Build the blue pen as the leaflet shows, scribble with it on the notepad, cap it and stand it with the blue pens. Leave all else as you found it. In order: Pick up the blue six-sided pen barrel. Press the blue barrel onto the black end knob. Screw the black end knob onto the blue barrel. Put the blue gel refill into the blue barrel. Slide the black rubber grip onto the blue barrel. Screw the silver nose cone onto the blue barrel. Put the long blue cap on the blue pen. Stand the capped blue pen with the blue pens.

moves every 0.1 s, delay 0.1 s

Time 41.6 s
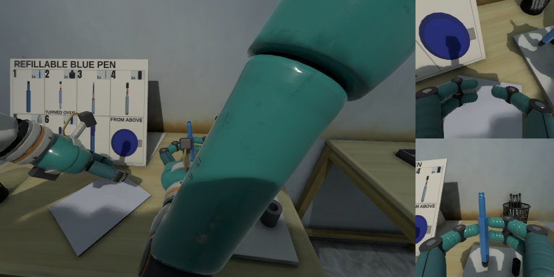C531 R491549324498502600600500502011t500484630i512512630m488512630e529483278 L447562315527583549588500452020t500519630i512482630m488482630e378521234 E506532

R500493500 L504493498499500500500
R501486500 L509486497497500499500
R504482500499499504500 L513480497496500498500
R507481499497497509500 L515478497496500497500
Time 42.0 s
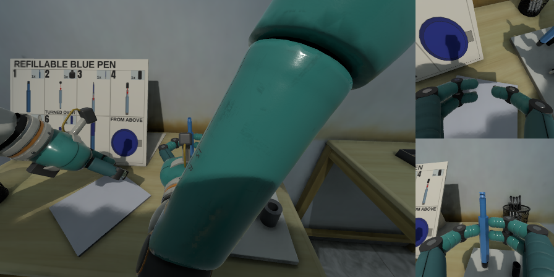C531 R491546324497502600600500503011t500485629i512513631m488512630e529481278 L449559315528583548588498452020t500519630i512482630m488482630e379520236 E506532

R510484499494493517500 L517474496495500497500
R513489499491490524500 L518472495494500497500
R515492498489489527500 L519471495494500497500
R516492498488490527500i500497499 L519471495494500497500
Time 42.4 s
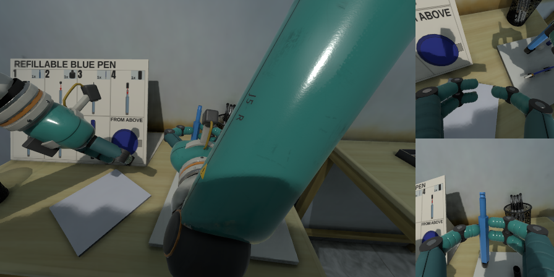C531 R495540323487509599597524510011t500485629i512513631m488512630e540472283 L456548313531585542588491453020t500519630i512482630m488482630e382519244 E506532

R516493498487491526500e552487505 L520471495493500497500
R516493498485491526500e560491500 L521472495493499497500
R517493497484492526500 L522473495493499497500
R517492497483492525500 L523474496494500497500
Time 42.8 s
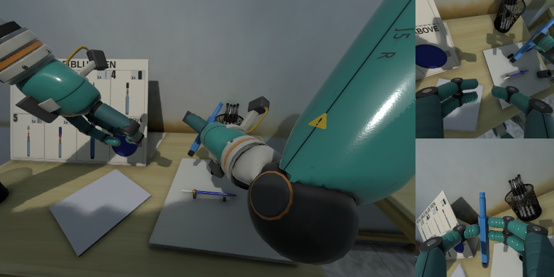C531 R501537322469520593577562513011t500485629i512513631m488512630e562466285 L464535310535587534587482455020t500519630i512482630m488482630e387517255 E506532

R516495496481493524500 L524476496493500497500
R516495496480494523500 L526478496493500497500
R516497496479494522500 L528480497493500497500e520488528
R516497495478495522500t500503499 L529482497492499497500e515481528
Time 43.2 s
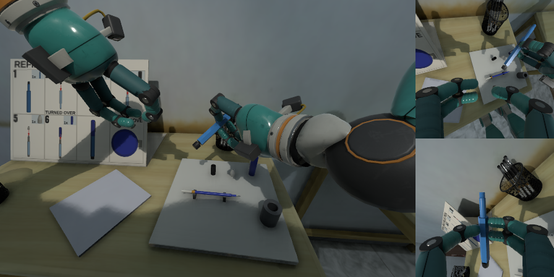C531 R508534320451529582548588498011t500485629i512513631m488512630e584460280 L475525308539589525587474457020t500519630i512482630m488482630e397515267 E506532

R516497493477496521500 L530483497492499497500e519484526
R515498492476496519500 L531484497492500497500e526491522
R515500492475496518500 L533489498492500497500
R515500492474497518500 L534492499493499497500
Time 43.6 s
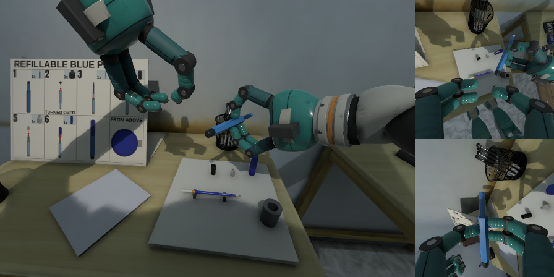C531 R514533316436537568520593469011t500485630i512513631m488512630e602457270 L488517306543589515586465462020t500519630i512482630m488482630e406509278 E506532

R515502490473498517500 L534494499493499497500
R514502489473498515500 L534494498493500497500
R512503490476498511500 L529495498494500498500
R511503492480499508500 L524496499495500498500
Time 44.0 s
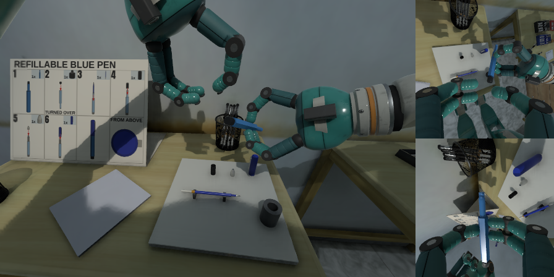C531 R519534312424542550500576435011t500484630i512513631m488512630e618464257 L503514305546589505584458467020t500519630i512482630m488482630e419508284 E506532

R510503493481499507500 L521497500495500498500
R511503491478499508500 L521499500495499498500
R513503489474500509500 L523500499496499498500
R512502488471500509500 L521501499496500499500
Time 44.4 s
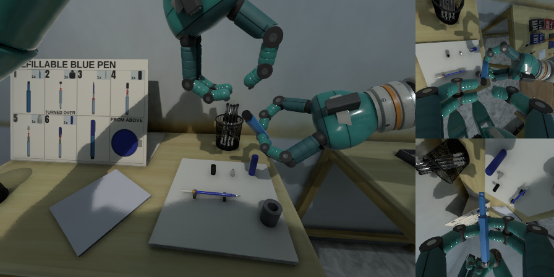C531 R524535308419546535493552415011t500484630i512513631m488512630e626479244 L513513305548588498583453471020t500519630i512482630m488482630e428507286 E506532

R512502488470500507500 L517502500497500499500
R510502489473500505500 L511504500
R508501492479500504500 L507506499
R505501495487499502500
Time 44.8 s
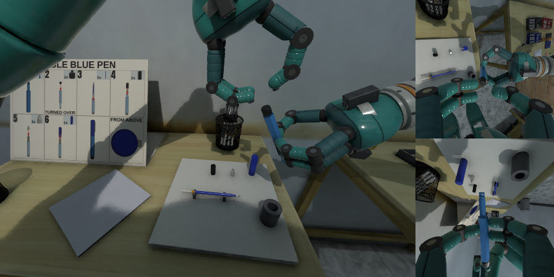C531 R529536302414548516489512401011t500484630i512513631m488512630e627482241 L521514304549587495583451473020t500519630i512482630m488482630e434506287 E506532

L501502500
hold
hold
L503504500
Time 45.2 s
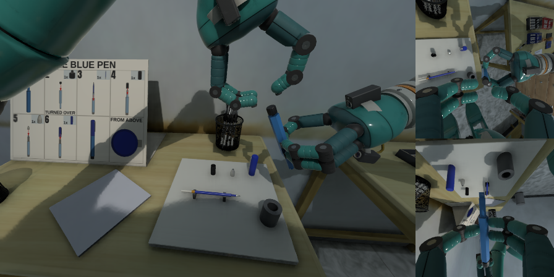C531 R531536301413548509490500401011t500484630i512513631m488512630e627482241 L522515304549587495583451473020t500519630i512482630m488482630e435507287 E506532

L507508500500500501500
L508509501
L507508501500500501500
L505508500
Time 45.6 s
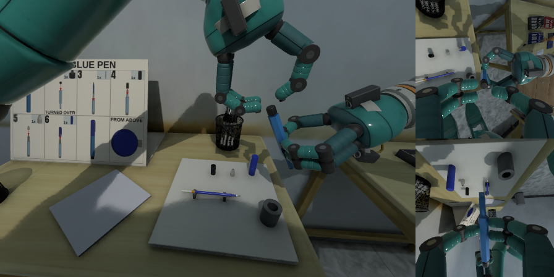C531 R531536301413548509490500401011t500484630i512513631m488512630e626482242 L524518304549587495583452473020t500519630i512482630m488482630e436508286 E506532

L504506500
L502503500
L501501500
Lt500496500i500504501m500504501
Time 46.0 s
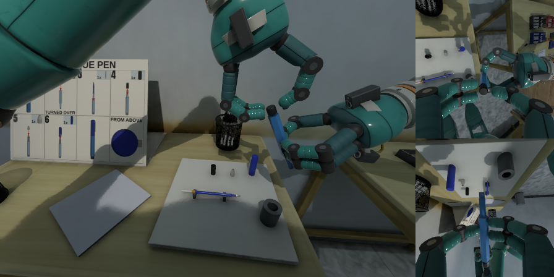C531 R531536301413548509490500401011t500484630i512513631m488512630e626482242 L526521304548587494584452473020t500519630i512482630m488482630e438508286 E506532

Lt500495500
Lt500495500i500505500m500505500
Lt500496500i500505500m500505500
Lt500497500i500505500m500505500
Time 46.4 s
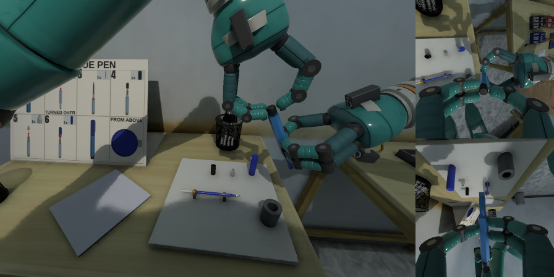C531 R531536301413548509490500401011t500484630i512513631m488512630e627482242 L526521304548587495584452473012t500515630i512486631m488486631e438508286 E506532

Lt500497500i500505500m500505500
Lt500496500i500505500m500505500
Lt500502500i500505500m500500499
Lt500500499i500501499m500501499
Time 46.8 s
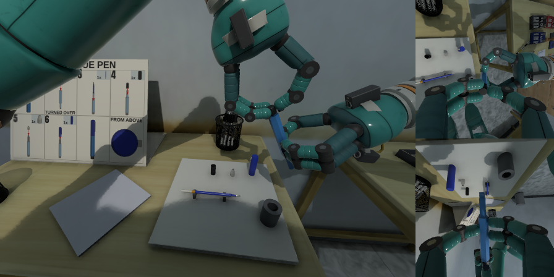C531 R531536301413548509490500401011t500484630i512513631m488512630e626482242 L526521304548587495584452473004t500512630i512491631m488490631e438508286 E506532

Ri500497498 Lt500498497i500501498m500503498
Lt500496498
hold
hold
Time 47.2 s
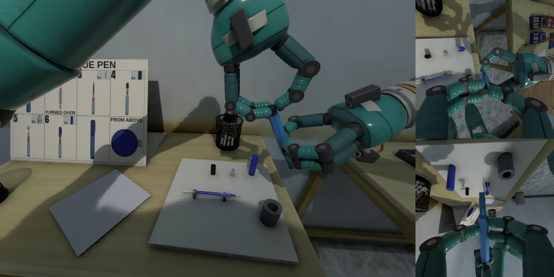C531 R531536301413548509490500401011t500484630i512512630m488512630e626482242 L526521304548587495584452473004t500512629i512492630m488491631e438508286 E506532

L500500499511521499500
L500500499523542498500
L499500500528551497500i500502499
L499500500528551496500t500497498
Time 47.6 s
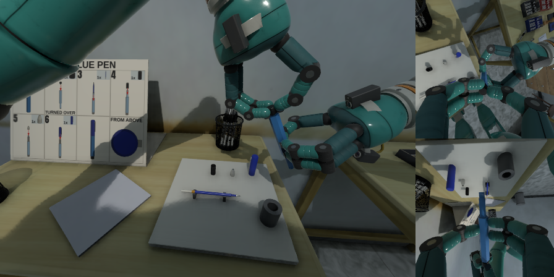C531 R531536301413548509490500401011t500484630i512512630m488512630e626482242 L526521304548588495570458442003t500512629i512491630m488491631e436506287 E506532

L499500500528551496500i500503499m500503498
L500501499526548497500m500504498
L500500500516530498500
hold
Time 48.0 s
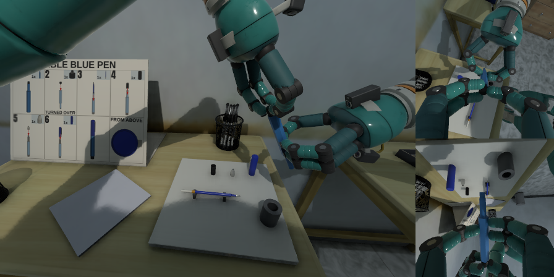C531 R531536301413548509490500401011t500484630i512513630m488512630e627482242 L525521304548587495507490401003t500511629i512492630m488491630e432502289 E506532

L500500500501502500500
hold
hold
Ri500498499m500498500
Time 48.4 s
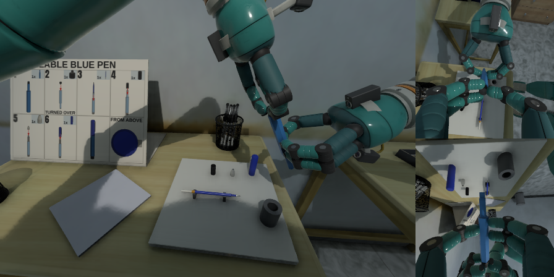C531 R531536301413548509490500401011t500484630i512513630m488512630e627482242 L525521304548587495496496400003t500512629i512492630m488491630e432502289 E506532

Rt500501500i500499500m500499500
Rt500499500i500501500m500501500
Rt500498500i500502500m500502500
Rt500496500i500503500m500504500
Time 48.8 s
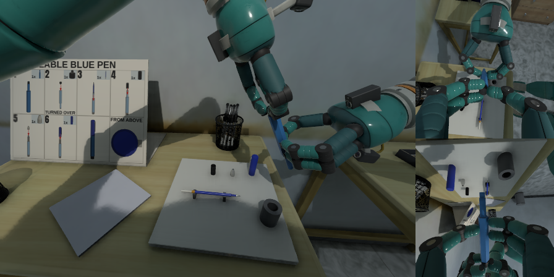C531 R531536301413548509490500401013t500483630i512513631m488513631e627482242 L525521304548587495497496400003t500512629i512492630m488491630e432502289 E506532

Rt500496500i500504500m500504500
hold
Rt500499500m500503500
hold
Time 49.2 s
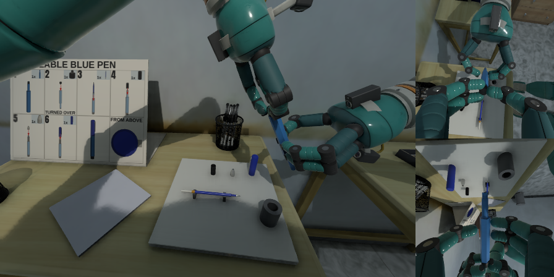C531 R531536301413548509490500401020t500480630i512517631m488517631e626482242 L526521304548587494497496400002t500511629i512492630m488491630e432502289 E506532

Ri500501500
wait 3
R500500500501504500500
R499500500503508499500
R499500499505511498500
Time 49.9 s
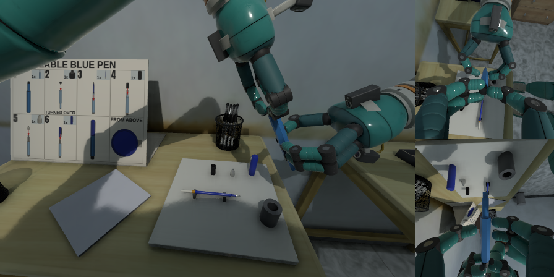C531 R531536301413548512487501401022t500480630i512518631m488519631e627482241 L526521304548587494497496400002t500511629i512492630m488491630e432502289 E506532

R499499499506513498500
R498498500506515499500
R498498500506515499500
R498498500505512499500
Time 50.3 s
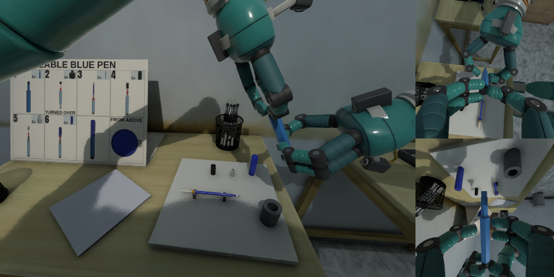C531 R530536302418548531469509405022t500480630i512518631m488519631e629476238 L526521304548587494497496400002t500511629i512492630m488491630e432502289 E506532

R499498500504509499500
R500499500502505499500
hold
R500500500500500500500
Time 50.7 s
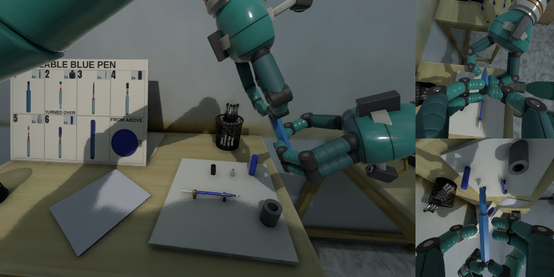C531 R530535302424547545456515411022t500480630i512518631m488519631e627466243 L525521304548587494497496400002t500511629i512492630m488491630e432502289 E506532

Rt500505500i500495500m500495500
Rt500506500
R500500500i500495500m500495500
Rt500504499i500495499m500495499
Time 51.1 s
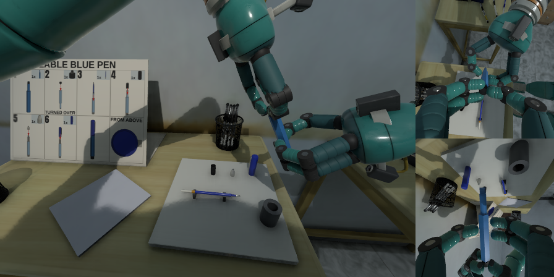C531 R530535302424547545456515411015t500483630i512515631m488516631e627466243 L525521304548587494497496400002t500511629i512492630m488491630e432502289 E506532

Rt500498499i500499499m500495499
Rt500499499m500499500
Rt500503497i500497498m500498498
Rt500508495i500494497m500496497 Lt500498500m500502500
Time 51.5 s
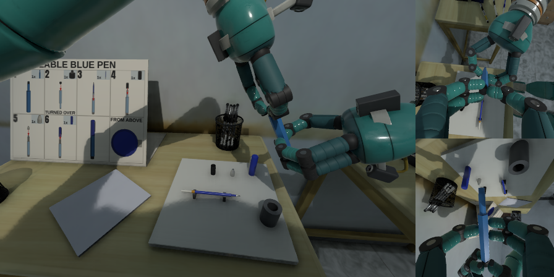C531 R530535302424547545456515411012t500483630i512513630m488512631e627466243 L526521304548587494497496400002t500511629i512492630m488491630e432502289 E506532

Rt500510494i500492496m500494496 Lt500498499i500502499m500502499
Rt500508496i500493497m500494497
Rt500508497i500493497m500493497
hold
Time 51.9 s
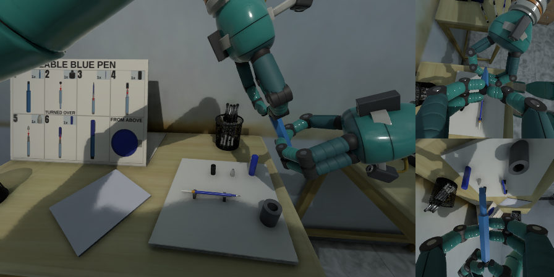C531 R530535302424547545456515411009t500486628i512512630m488512630e627466243 L526521304548587494497496400003t500512629i512492630m488491631e432502289 E506532

hold
Rt500508496i500492497 L500500500511519498500
L499500501522539496500
L499501501526547495500
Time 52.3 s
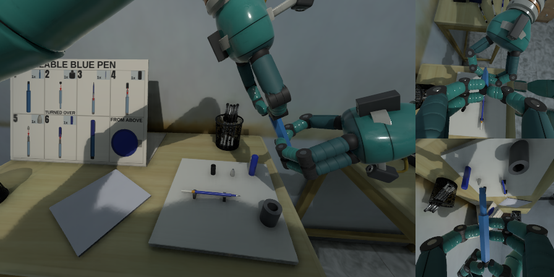C531 R530535302424547545456515411009t500486629i512512630m488512630e627466243 L526521304549587495486502401002t500512629i512492630m488491631e432501289 E506532

L500501500526547495500t500497499m500503499
L500500500526547495500
L500500500526547495500t500496498
L500500501526547495500i500503499m500503498
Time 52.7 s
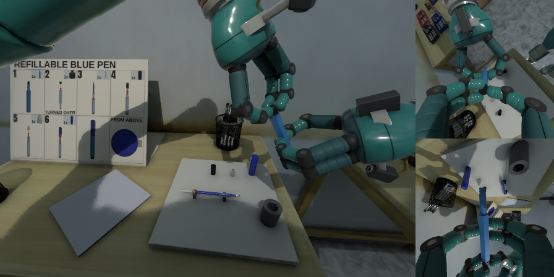C531 R530535302424547545456515411009t500486629i512512630m488512630e627466243 L525521304551586494429538440002t500512629i512492630m488491631e428499290 E506532

L499501501526547495500
Ri500492495 L500500501526547495500
L500500501526547495500
L500500501527547495500
